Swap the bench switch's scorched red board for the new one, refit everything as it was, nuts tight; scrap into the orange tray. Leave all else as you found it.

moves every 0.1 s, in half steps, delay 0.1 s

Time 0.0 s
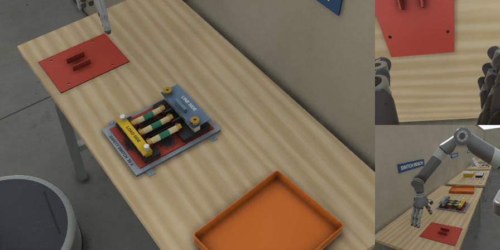C549 R404823674500600500456500590152t500408676i530590678m500590678r470590678e359690613

hold
B500500498
B500500492
B500500483
B500500475
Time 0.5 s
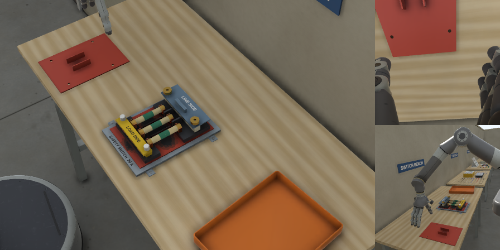C549 R408823670500600500460500591152t500408676i530590678m500590678r470590678e360690611

R503500497 B500500467
B500500460
B500500453
B500500446
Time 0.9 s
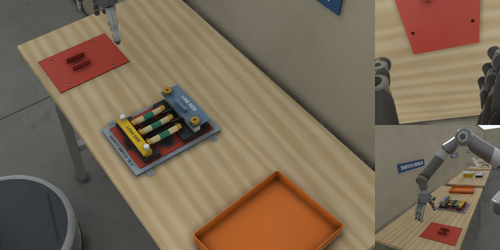C549 R422823653500600500472500596152t500408676i530590678m500590678r470590678e367690602

B500500440
R501500498 B500500435
B500500431
B500500427
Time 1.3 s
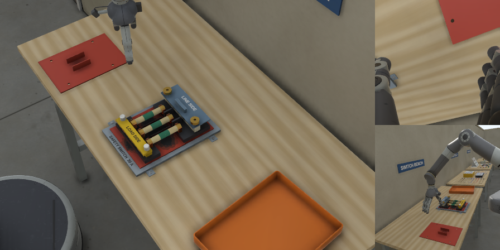C549 R439823623500600500492500600152t500408676i530590678m500590678r470590678e374690585

R501498498 B500500424
B500500421
B500500420
B500500419
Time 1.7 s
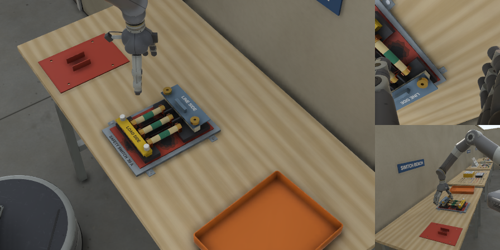C549 R450823589500600500514500599152t500408676i530590678m500590678r470590678e379690563

B500500419
B500500420
B500500422
B500500425
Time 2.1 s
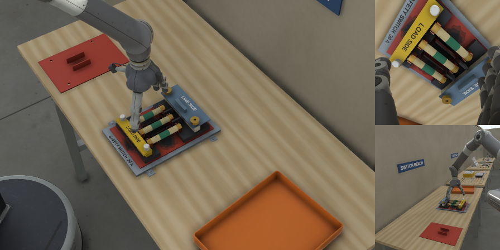C549 R453823543500600500540500591152t500408676i530590678m500590678r470590678e378690541

B500500429
B500500433
R499500502 B500500437
B500500442
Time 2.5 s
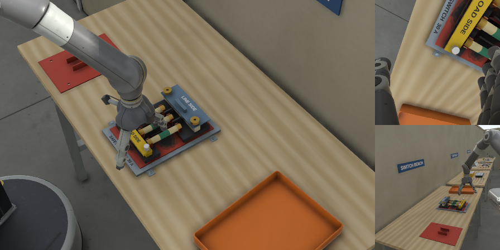C549 R447823510500600500558500581152t500408676i530590678m500590678r470590678e373690522

B500500449
B500500456
B500500463
R499500502 B500500470
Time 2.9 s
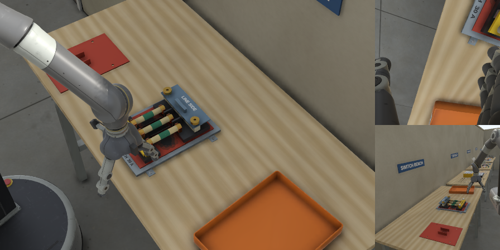C549 R441823491500600500567500574152t500408676i530590678m500590678r470590678e368690510

B500500478
R501500503 B500500486
hold
R501500503 B505500499
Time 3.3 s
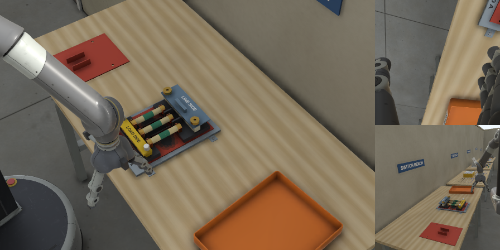C549 R438823484500600500571500571152t500408676i530590678m500590678r470590678e366690507

B513500501
B523500501
B533500500
B542500500
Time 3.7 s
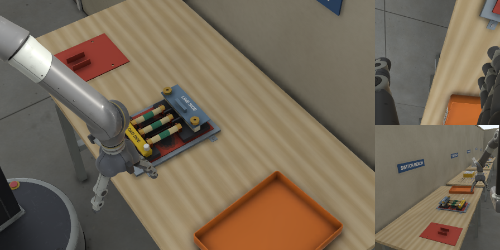C549 R446823476500600500571500571152t500408676i530590678m500590678r470590678e372690500

B550500501
B556500501
B561500501
B564500500
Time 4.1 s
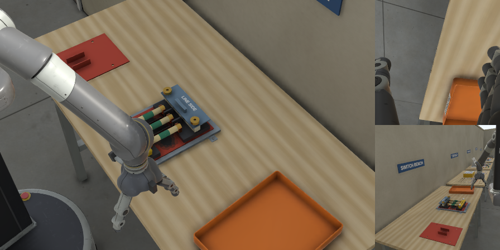C549 R462823461500600500571500571152t500408676i530590678m500590678r470590678e390690483

B566500500
B566500500
B564500501
B561500501
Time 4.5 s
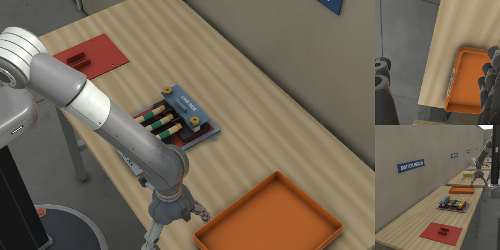C549 R483823440500600500571500571152t500408676i530590678m500590678r470590678e410690463

B558500501
B552500500
B544500500
B536500500
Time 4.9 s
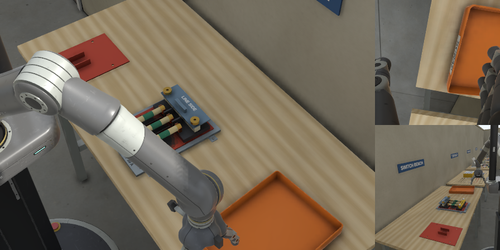C549 R501823423500600500570500571152t500408676i530590678m500590678r470590678e427690446

B527500500
B517500500
B507500501
B501500504
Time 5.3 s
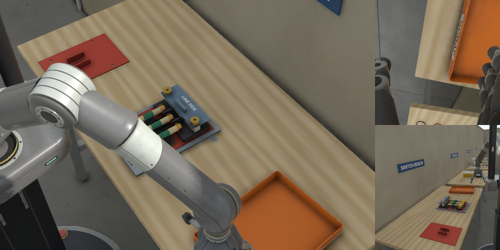C549 R505823418500600500570500571152t500408676i530590678m500590678r470590678e433690440

B499500510
B500500519
B500500528
R501500503 B500500536
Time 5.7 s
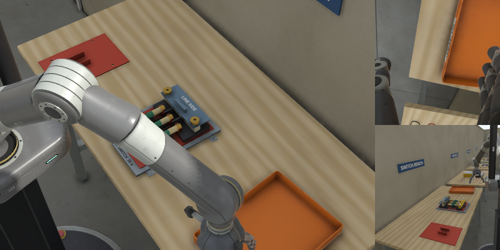C549 R510823429500600500565500576152t500408676i530590678m500590678r470590678e435690445

B500500543
B500500550
R500500500 B500500556
B500500562
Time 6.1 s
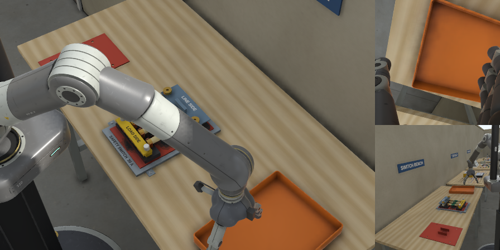C549 R517823455500600500552500585152t500408676i530590678m500590678r470590678e441690458

R499498502 B500500566
B500500571
B500500575
R499500502 B500500578
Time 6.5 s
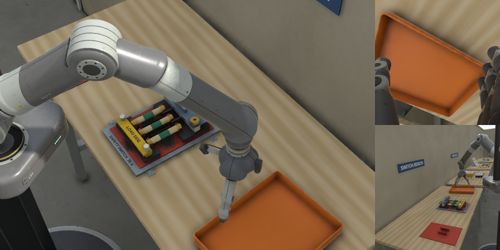C549 R521823492500600500532500595152t500408676i530590678m500590678r470590678e446690477

R499500502 B500500579
B500500580
B500500580
B500500580
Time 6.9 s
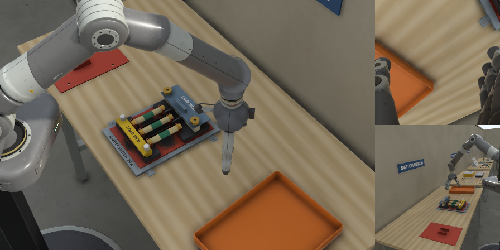C549 R516823528500600500511500599152t500408676i530590678m500590678r470590678e446690500

B500500579
B500500577
B500500573
B500500569
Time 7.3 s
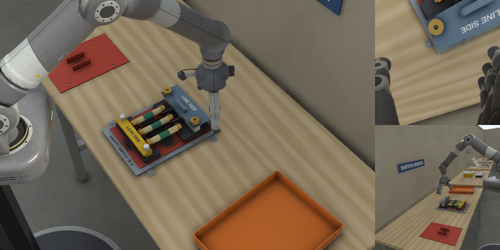C549 R500823569500600500484500599152t500408676i530590678m500590678r470590678e440690521

B500500564
B500500559
R501500498 B500500553
B500500547
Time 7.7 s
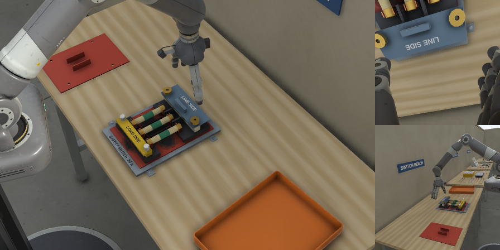C549 R485823591500600500469500595152t500408676i530590678m500590678r470590678e433690537

B500500539
R501500498 B500500532
B500500524
R503498499 B500500516
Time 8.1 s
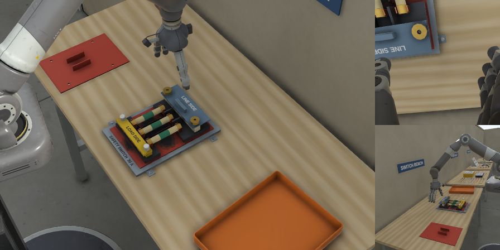C549 R474823604500600500459500591152t500408676i530590678m500590678r470590678e427690544

R503498497 B500500507
hold
hold
hold
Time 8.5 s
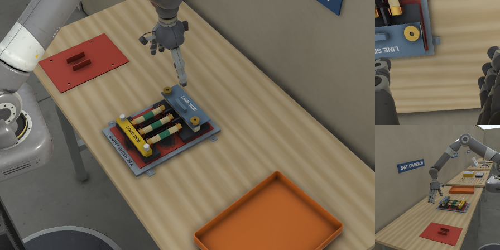C549 R473823605500600500458500591152t500408676i530590678m500590678r470590678e427690545

hold
Ri500501500r500501500
Ri500508497r500508497
Ri500517491r500517491
Ri500528483r500528483
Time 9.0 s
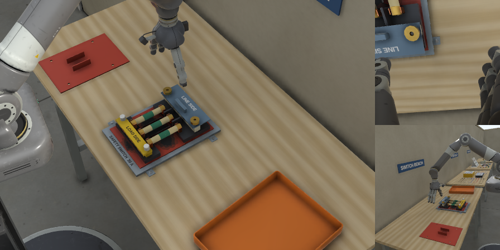C549 R473823605500600500458500591152t500408676i530597675m500590678r470597675e427690545

hold
Ri500518487r500518487
Ri500509492r500509492
hold
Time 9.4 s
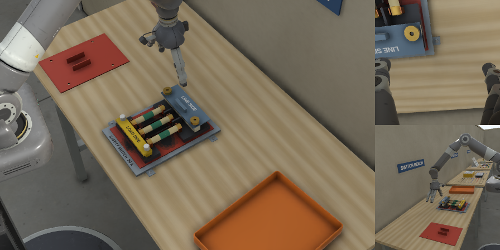C549 R473823605500600500458500591152t500407676i530621660m500590678r470621660e427690545

hold
R501488498t500506500i500501499m500494500r500501499
R499474497t500512500m500488500
R491456490t500511500m500489500
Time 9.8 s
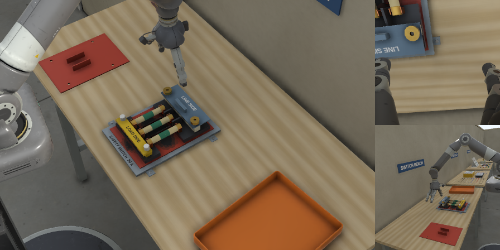C549 R473821605500600500458500591152t500411676i530624657m500586679r470624657e426688544

R480448478500498500500t500510499m500490499
R464462463500496500500t500508499m500490499
R449486445500494500500t500507500m500489500
R440506435500492500500t500506500m500488500
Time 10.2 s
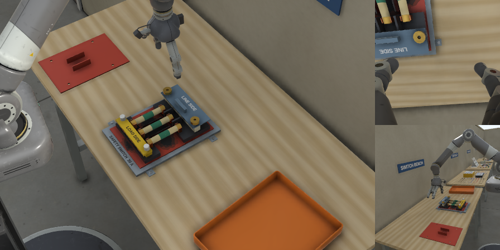C549 R467813598500600500456500590125t500423676i530625657m500572678r470625657e420679537

R433518429499492502500t500507500m500488500
R430522428497492501500t500507500m500488500
R430522426497492501500t500508499m500488500
R430524426499494502500t500508499m500489500
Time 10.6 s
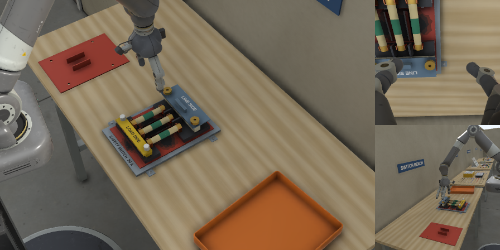C549 R450817581500600500450500586101t500432676i530624657m500556678r470624657e414671530

R432524426500494500500t500509500m500495500
R438520435500492500500t500509500m500496500
R445516443499494502500t500510500
R461512459499496502500t500510500
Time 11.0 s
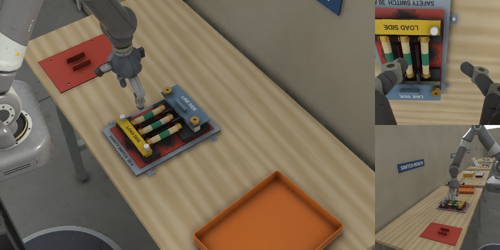C549 R438821567501600501446500584087t500440676i530624657m500550678r470624657e409666525

R479508476t500501500i500500501m500494500r500500501
R491504490t500515499i500497503m500473495r500497503
R497502497t500501500i500500501m500498500r500500501
Rt500516498i500496503m500483497r500496503
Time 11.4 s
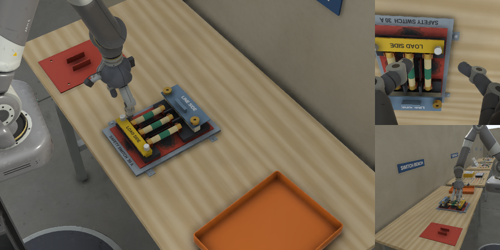C549 R433823562500600501445500583063t500449676i530624658m500535676r470624658e408666524

Rt500499500i500501499m500515502r500501499
Rt500503495m500505494
R500508500t500505490i500503498m500500484r500503498
R500520500t500510484
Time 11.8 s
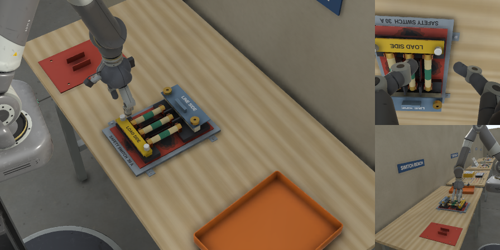C549 R434823562500600500445500583063t500454674i530624658m500541674r470624658e409666525

R500536500502498501500t500511486m500491489
R498552499505498504500t500508491m500491497
R498560499505500504500m500494499
R498562499506500502500t500503499m500495500
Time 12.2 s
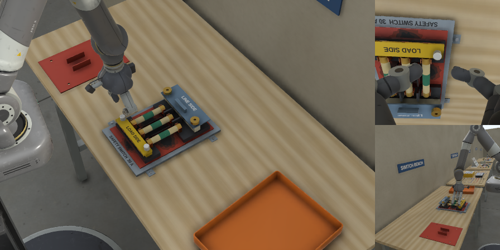C549 R433832562498600502444497583039t500467658i530625657m500529660r470625657e417673530

R496550501t500502501m500497500
R498534499t500505502
R501522498t500503499i500498501m500491496r500498501
R500514500t500503500i500499500m500499500r500499500
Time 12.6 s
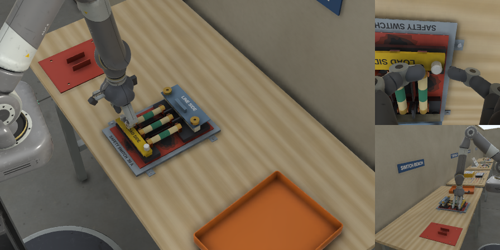C549 R433842562497600504444495583031t500471658i530625657m500525660r470625657e422679535

R499506502t500504498i500498502m500493497r500498502
R500502500t500501501i500502499m500504502r500502499
Rt500501501
hold
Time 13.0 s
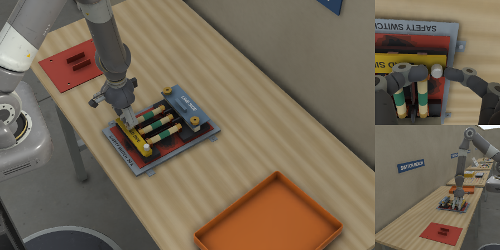C549 R433844562498600504444495583024t500474657i530624657m500521659r470624657e422679536

Rt500503501m500496500
Rt500504501m500495500
Rt500504501m500495500
Rt500504501m500495500
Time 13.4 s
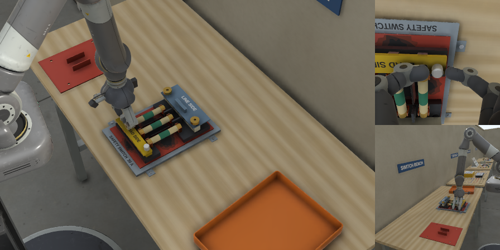C549 R433844562498600504444495583020t500476657i530624658m500520660r470624658e422679536

Rm500495500
Rt500503501m500499500
Rt500503500m500501499
Rt500503498i500500499m500492496r500500499
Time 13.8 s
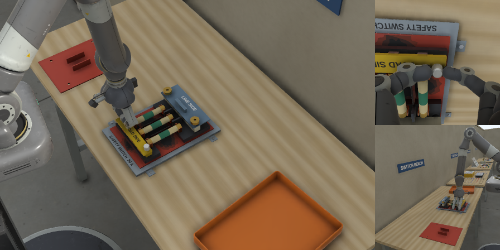C549 R433843562498600504444495583016t500480658i530623658m500519661r470624658e422679536

Rt500511493i500497502m500477486r500497502
Rt500519487i500494505m500465475r500494505
Rt500521486i500493505m500464473r500493505
Rt500522486i500494504r500494504
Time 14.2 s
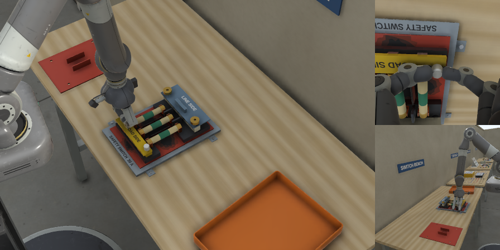C549 R433844563498600504444495583011t500481656i530612667m500516659r470612667e422680536

Ri500496503m500464473r500496503
Ri500499500r500499500
Ri500501499r500501499
hold
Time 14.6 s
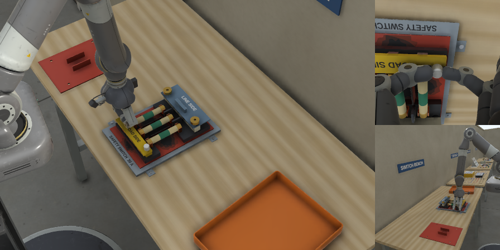C549 R433844563498600504444495583011t500481657i530605672m500516659r470605672e422680536

R498492499
R498486499
R499480497
R500480500
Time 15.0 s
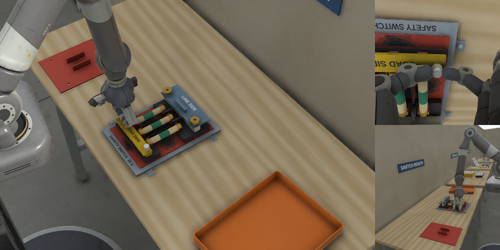C549 R433841562498600504444495583011t500481657i530603673m500515660r470603673e421678534

R500484500
R502486501
R500490500
hold
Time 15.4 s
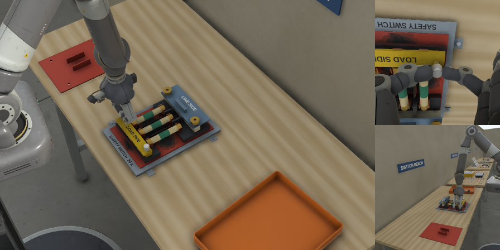C549 R433838562498600504444495583011t500481657i530603673m500515660r470603673e420675532

hold
hold
hold
R500488500
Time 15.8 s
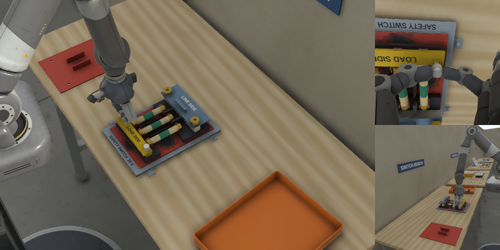C549 R433838562497600504444495583011t500481657i530603673m500515660r470603673e420675532

R500476500500502500500
R497458503499508502500
R494450506501516503500
R489462513502530501500
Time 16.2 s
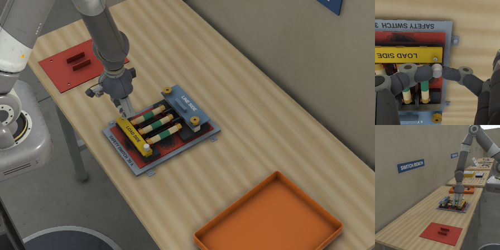C549 R432829564497600505452494588011t500481657i530603673m500515660r470603673e415670526

R483484520502544501500
R477506530504560501500
R471524535506572502500
R469532534506580500500
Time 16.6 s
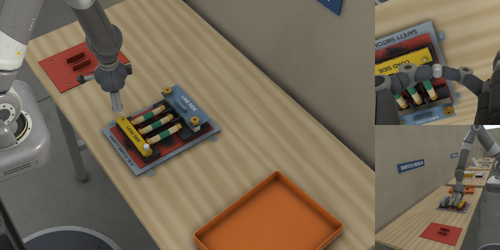C549 R427830569499600508492492599011t500481657i530603673m500515660r470603673e410670532

R469532536506584500500
R466530539505584497500
R468532538505582497500
R469536536506576496500
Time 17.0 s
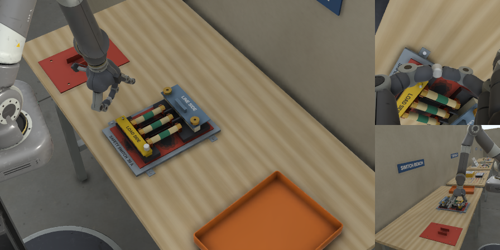C549 R420838578506599510553488584011t500481657i530603673m500515660r470603673e400674547

R475542531504566495500
R482554523503548497500
R487564513503530499500
R494558504501514498500
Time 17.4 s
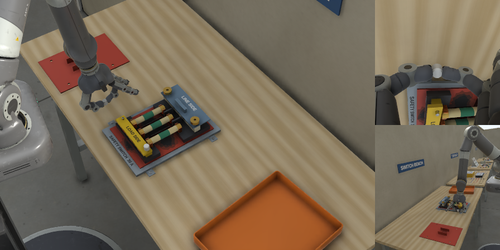C549 R416851583513599508582485555011t500481657i530603673m500515660r470603673e395684562

R497544501
R497528501
R500516500
hold
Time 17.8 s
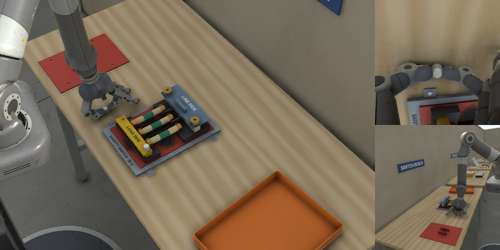C549 R416857583513599508582484555011t500481657i530603673m500515660r470603673e398691567

R500502500
hold
hold
R500500500t500517490i500504498m500471481r500504498
R500498500t500506497i500501499m500489495r500501499
